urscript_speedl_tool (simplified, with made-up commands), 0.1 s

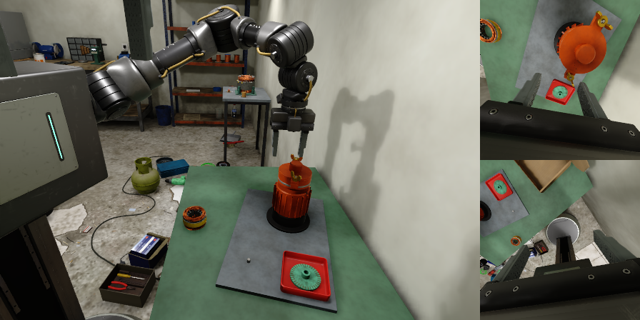R -119 19 215, 0 100 0, -39 0 -92, 110. L 148 304 662, 1 100 0, 100 -1 -1, 63. Base. Camera 1372, 2 45 89, 100 -4 0

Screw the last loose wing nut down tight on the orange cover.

right: speedl(in_tool([0.000, 0.000, 0.000, 0.00, 0.00, 0.00]), a=5)
right: rq_move(0)
left: speedl(in_tool([0.071, -0.149, -0.031, 0.00, 0.00, 0.00]), a=5)
left: rq_move(70)
set_base([0.000, 0.000, 0.00])
